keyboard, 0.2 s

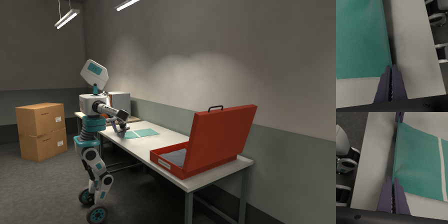R -464 672 2139, -16 77 62, 84 -23 50, 3. L -585 677 2343, 28 96 -3, -83 23 -50, 3. Base. Camera 1512, 0 19 98, 100 -1 0

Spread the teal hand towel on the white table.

R> a4 f4 s3 x3 L> a5 f4 s3 k1 x3
